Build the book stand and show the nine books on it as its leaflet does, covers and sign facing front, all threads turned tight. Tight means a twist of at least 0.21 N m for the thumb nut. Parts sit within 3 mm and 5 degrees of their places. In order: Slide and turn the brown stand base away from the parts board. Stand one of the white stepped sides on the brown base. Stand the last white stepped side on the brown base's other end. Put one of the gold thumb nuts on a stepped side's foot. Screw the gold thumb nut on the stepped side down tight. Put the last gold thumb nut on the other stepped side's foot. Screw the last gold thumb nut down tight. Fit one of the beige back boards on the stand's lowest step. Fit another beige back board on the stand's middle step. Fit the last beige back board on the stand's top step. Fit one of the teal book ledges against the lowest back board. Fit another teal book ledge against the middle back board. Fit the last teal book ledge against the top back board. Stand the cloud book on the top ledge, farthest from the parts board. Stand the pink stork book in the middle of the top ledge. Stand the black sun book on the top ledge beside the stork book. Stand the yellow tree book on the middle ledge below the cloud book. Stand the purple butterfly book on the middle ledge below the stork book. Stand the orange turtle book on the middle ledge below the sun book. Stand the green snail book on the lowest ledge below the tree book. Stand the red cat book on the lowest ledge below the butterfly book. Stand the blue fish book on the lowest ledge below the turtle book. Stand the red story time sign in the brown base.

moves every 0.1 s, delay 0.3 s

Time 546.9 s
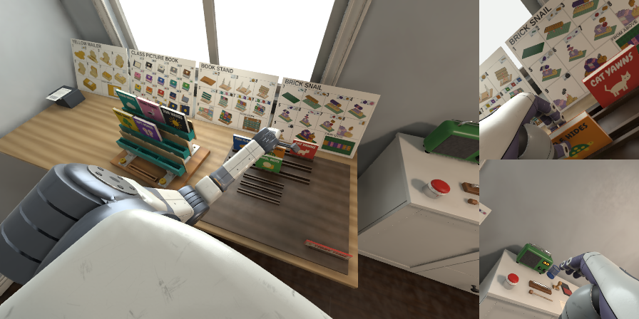C552 R651593267531585543549447569096t515488623i521606624m504606625r487607622l472604602e607582150 L537661396507598518469519407012t515467624i524439625m506441626r490460566l479461559e465627308 E537552

Lt501491498i500501499m500504498
Lt501484495i499503498m500508497r500500497l501499498
Lt502479493i498506497m499509496
Lt502482493i498508497m499510496r500500497l501500497
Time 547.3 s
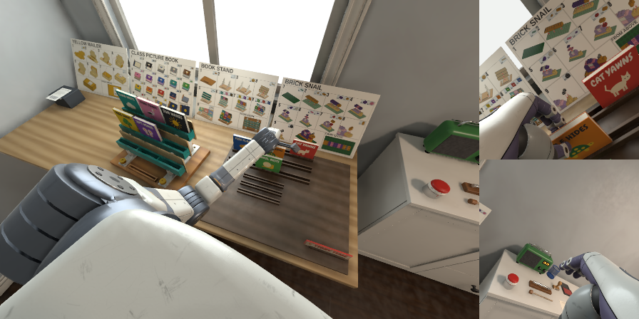C552 R651593267531585543549447569096t515488623i521606624m504606625r487607622l472604602e607582150 L537661396507598518469519407011t515468625i524443625m506442625r490460566l479461559e465627308 E537552

Lt502483494r500500497l501500498
Ll500500498
Lr500500497l500500498
L500495500
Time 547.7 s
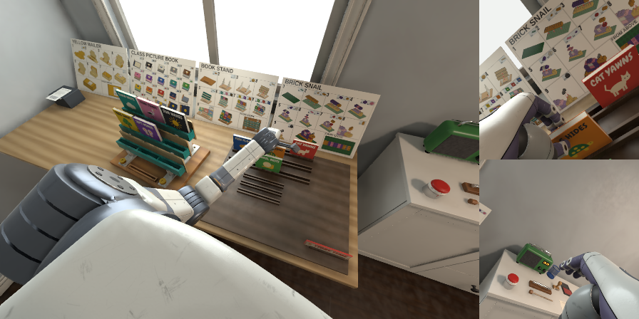C552 R651593267531585543549447569096t515488623i521606624m504606625r487607622l472604602e607582150 L537661395507598518469519407007t515465624i523442625m506442625r490460563l479461557e465627308 E537552

L500486500r500499497l500499498
L500472501
L500460500r500499498l500499498
L499450499
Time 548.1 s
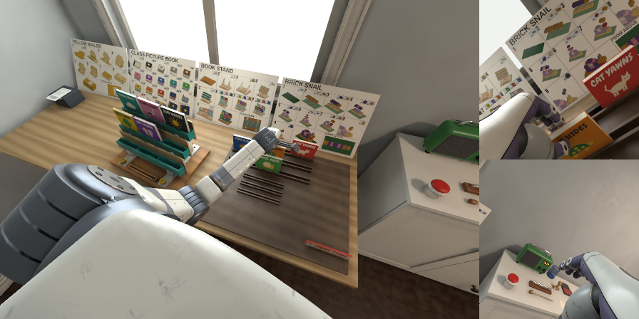C552 R651593267531585543549447569096t515488623i521606624m504606625r487607622l472604602e607582150 L537660395506598518469519407007t515465624i523443625m506443625r490460560l479461554e465627308 E537552

L496445498e499492515
L490446496t501483494r500499499l500499499
L483450493500501501500
L475454489
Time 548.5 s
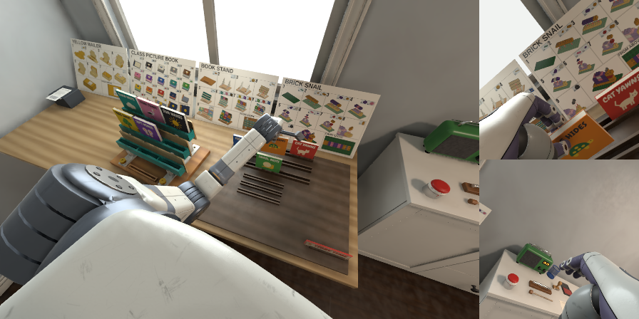C552 R651593267531585543549447569096t515488623i521606624m504606625r487607622l472604602e607582150 L537644395507598518469519407007t516465624i523442625m506443625r490459557l478459552e465625311 E537552

L466458486r499499499
L459463483499501501500
L454470482499502501500
L450476482
